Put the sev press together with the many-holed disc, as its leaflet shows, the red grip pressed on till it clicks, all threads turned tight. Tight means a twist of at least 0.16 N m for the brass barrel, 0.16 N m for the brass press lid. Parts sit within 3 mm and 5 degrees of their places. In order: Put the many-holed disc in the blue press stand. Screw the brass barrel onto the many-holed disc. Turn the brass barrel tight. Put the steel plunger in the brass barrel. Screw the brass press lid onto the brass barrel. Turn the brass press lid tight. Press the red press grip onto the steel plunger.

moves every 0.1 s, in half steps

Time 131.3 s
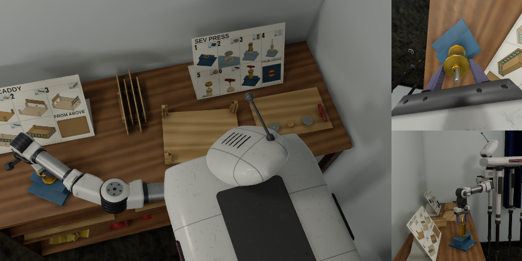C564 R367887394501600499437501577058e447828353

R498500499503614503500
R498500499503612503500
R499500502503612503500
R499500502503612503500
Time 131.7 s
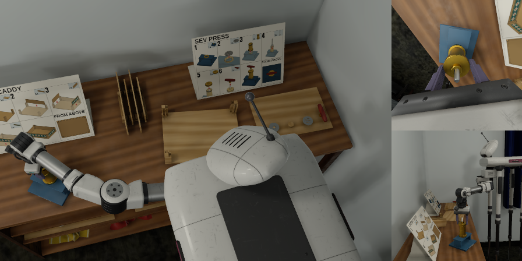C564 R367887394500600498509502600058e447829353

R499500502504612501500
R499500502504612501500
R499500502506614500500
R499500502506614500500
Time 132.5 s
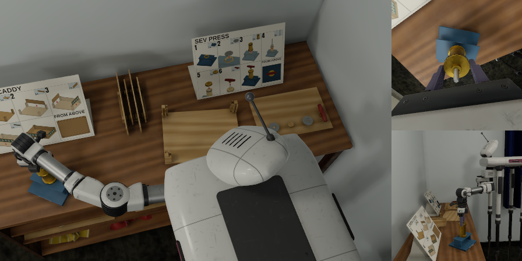C564 R367888394499600499600501493058e447830351

R499498502501612498500
R500498500501612498500
R500498500501614498500
R500498500500614500500
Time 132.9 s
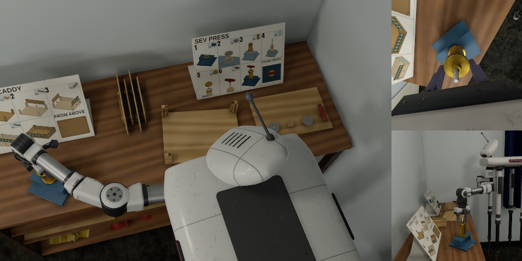C564 R367888394500600500566500425058e447831351

R500498500500612500500
R500498500500610500500
R500498500502604501500
R500498500502590501510
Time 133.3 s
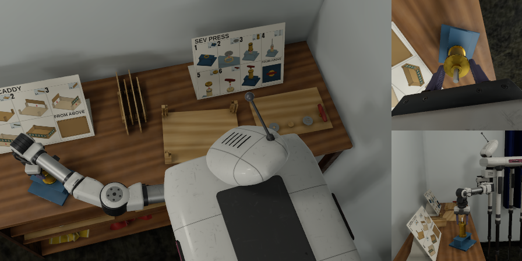C564 R367888394500600500506500400058e446832352

R500498500502556501500
R500498500502524501500
hold
hold
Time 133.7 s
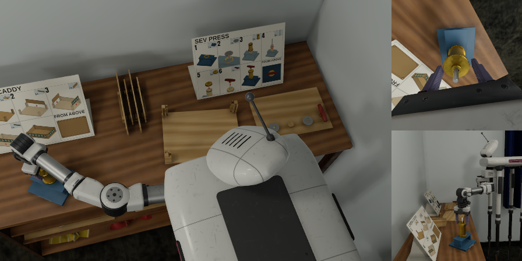C564 R367887394500600500481500402068e447832351

hold
hold
R500500500500484500500
R500502500498462499500
R500502500498430499500
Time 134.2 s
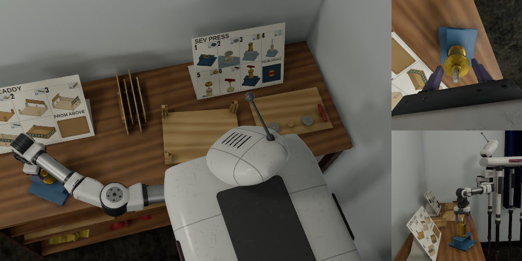C564 R367888394500600500497500400068e447832352

R500500500500406500500
R500500500500392500500
R500500500500388500500
R500500500498388499500
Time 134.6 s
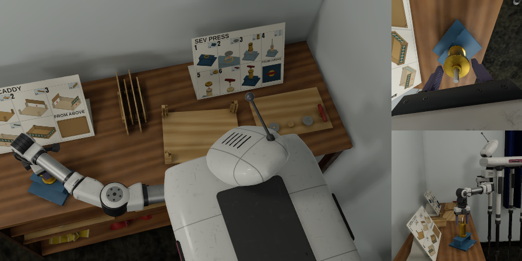C564 R367888394500600500565500424068e447832351

R500498500498388499500
R500498500501388498500
R500500500500386500500
R500502500500386500500
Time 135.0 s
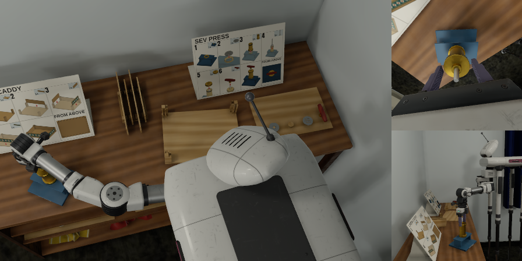C564 R367888394500600500600500492068e447831352

R499500502498388499500
R500500500501388498500
R500500500500388500500
R501500498500388500500
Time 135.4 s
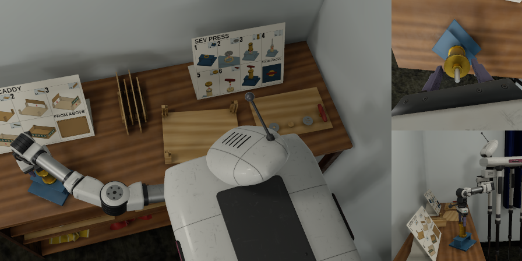C564 R367888394500600500577500564068e447830352

R502500501498388499500
R500500500500388497500
R500500500498388499500
R500500500500388500500
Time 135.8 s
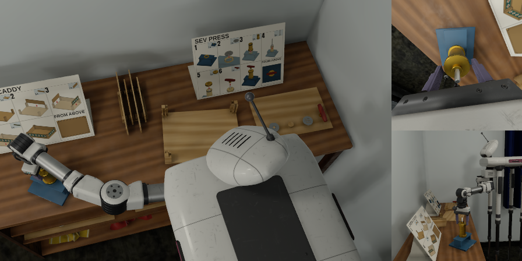C564 R367888394500600500510500599068e447829352

R500500500500388500500
R500500500500388500500
R500500500498388499500
R500500500498388499500
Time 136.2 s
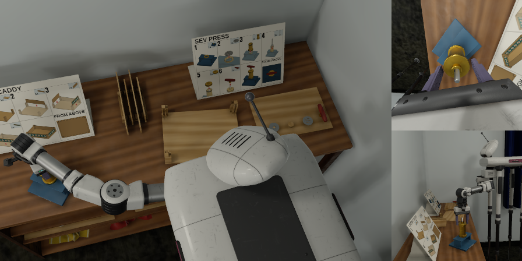C564 R367888394500600500438500578068e447828352

R500500500498386499500
R500500500500386500500
R500500500500388500500
R500500500501388498500
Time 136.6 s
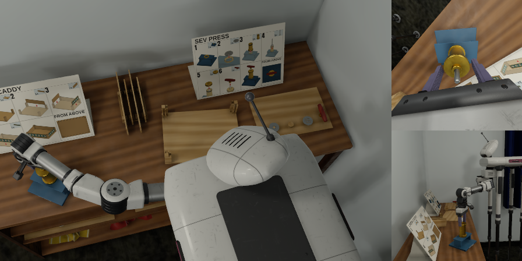C564 R367888394500600500402500521068e447826352

R500500500500390497500
R500500500498396499500
R500500500498410499500
R500500500500444500500
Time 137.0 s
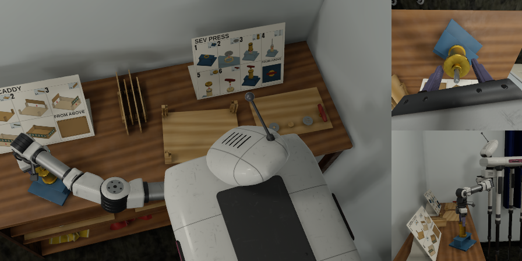C564 R367888394500600500412500452068e447825353

R500500500500476500500
hold
R500500500500500500478
hold
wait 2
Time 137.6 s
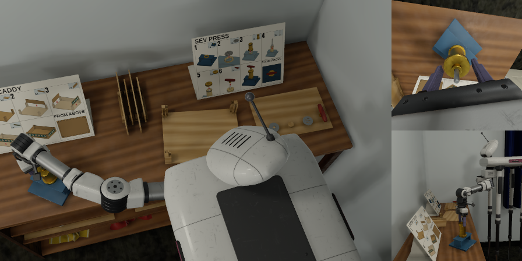C564 R367888394500600500418500443068e447825353

hold
hold
R500500500500504500500
R500500500500518500500
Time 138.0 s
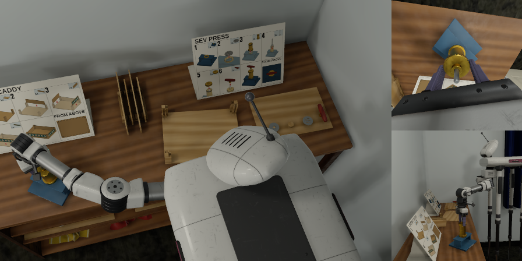C564 R367888394500600500417500444058e447825353

R500502500500536500500
R500502500500568500500
R500502500502594501500
R500502500502608501500
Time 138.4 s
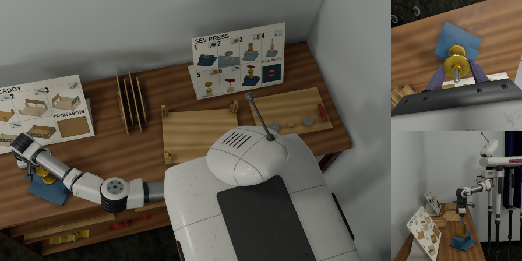C564 R367888394500600500401500483058e447826353

R500502500502612501500
R500500500502612501500
R500500500502612501500
R500500500502612501500
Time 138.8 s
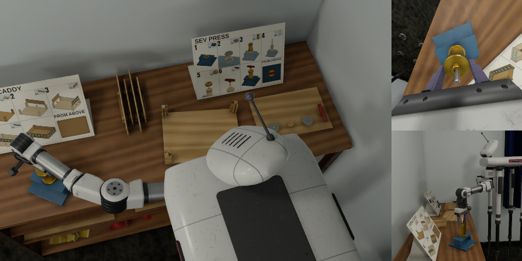C564 R367888394501600500417501556058e447827353

R500500500502614501500
R498500499503614503500
R498500499503612503500
R499500502503612503500
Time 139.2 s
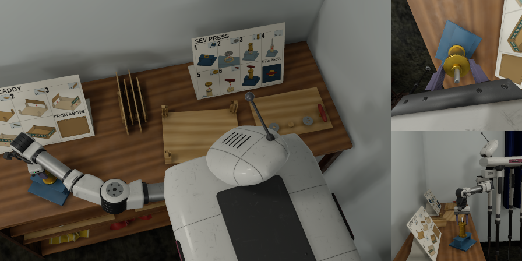C564 R367888394501600499471501596058e447828353

R499500502504612501500
R499500502504612501500
R499500502504612501500
R499500502506612500500
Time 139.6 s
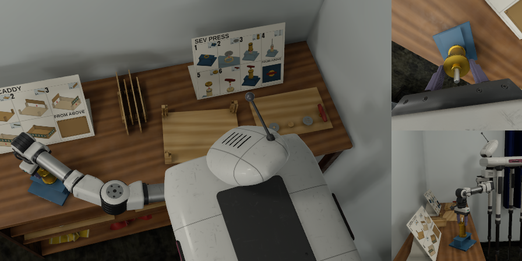C564 R367888394500600498555502584058e447829352

R499498502504612498500
R499498502504614498500
R499498502504614498500
R499498502503612500500
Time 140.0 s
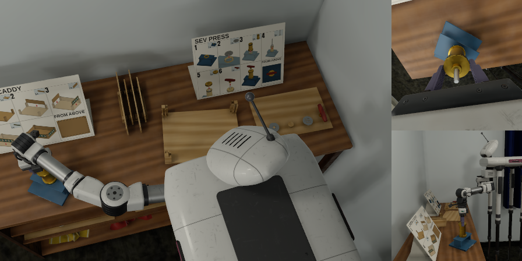C564 R367888394499600499598501521058e447830351

R499498502501612498500
R499498502501612498500
R499498502501612498500
R500498500500612500500
